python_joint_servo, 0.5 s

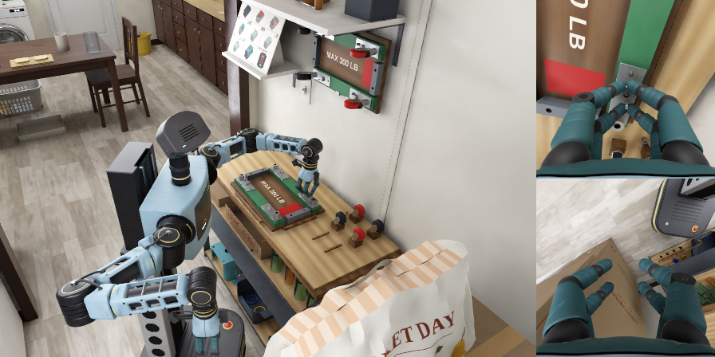R joints 82 126 -63 133 -72 101 91, 232 -450 162, 1 0 -100, -16 99 0, 33, tips 19 -25 131, 19 25 131, -19 25 131, -19 -25 131. L joints 68 66 -59 100 -98 104 81, 462 358 80, -4 3 -100, 63 78 0, 0, tips 19 8 130, 19 -7 131, -19 -5 131, -19 8 131. Torso joints 594. Base. Camera 445 -1081 1129, -8 82 -57, 99 11 1
right.servo_j([1.425, 2.203, -1.100, 2.318, -1.264, 1.759, 1.580])
right.gripper.move(0.033)
right.move_thumb(0.019, -0.025, 0.131)
right.move_index(0.019, 0.025, 0.131)
right.move_middle(-0.019, 0.025, 0.131)
right.move_ring(-0.019, -0.025, 0.131)
left.servo_j([1.181, 1.159, -1.038, 1.742, -1.705, 1.816, 1.414])
left.gripper.move(0.000)
left.move_thumb(0.019, 0.008, 0.130)
left.move_index(0.019, -0.007, 0.131)
left.move_middle(-0.019, -0.005, 0.131)
left.move_ring(-0.019, 0.008, 0.131)
torso.move(0.594)
base.move(0.000, 0.000, 0.000)

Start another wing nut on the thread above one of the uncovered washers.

right.servo_j([1.426, 2.204, -1.099, 2.319, -1.263, 1.759, 1.579])
left.servo_j([1.180, 1.160, -1.039, 1.743, -1.705, 1.816, 1.415])
left.gripper.move(0.015)
left.move_thumb(0.019, 0.016, 0.131)
left.move_index(0.019, -0.014, 0.131)
left.move_middle(-0.019, -0.015, 0.131)
left.move_ring(-0.019, 0.015, 0.131)
